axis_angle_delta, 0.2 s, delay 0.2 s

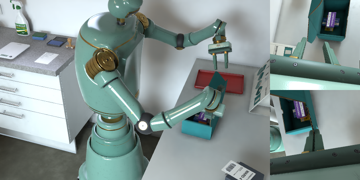R 561 -148 186, 4 56 -83, 99 -11 -3, 2. L 545 192 247, 23 -62 -75, -94 7 -34, 44. Base. Camera 666 -1429 1153, -29 78 -55, 94 33 -2

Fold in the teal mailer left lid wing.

right position: 0.0 0.0 0.0; rotation: 1.00 0.05 0.03 0.3; gripper: 0.0
left position: 4.1 -1.8 -3.7; rotation: 0.17 0.98 0.10 20.7
base: 0.0 0.0 0.0
